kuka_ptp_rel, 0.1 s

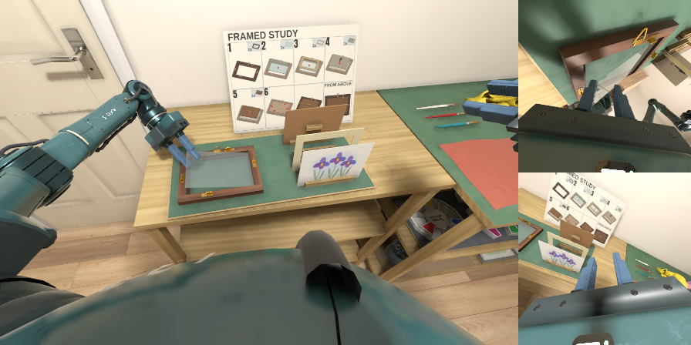R joints 26 61 -2 137 -121 69 -12, 462 -240 329, 83 36 -43, 56 -61 57, 30. L joints 49 42 -44 54 -75 105 15, 471 293 58, -32 -70 -63, 29 -71 64, 30. Torso joints 395. Base. Head 13 51. Camera 104 17 517, 61 14 -78, 22 -97 0

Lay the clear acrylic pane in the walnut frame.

R: PTP_REL {A1 2.79, A2 -0.68, A3 -3.83, A4 -1.29, A5 -0.20, A6 0.42, A7 -3.74}
L: PTP_REL {A1 0.08, A2 0.29, A3 -0.12, A4 -0.12, A5 -0.12, A6 0.27, A7 0.05}
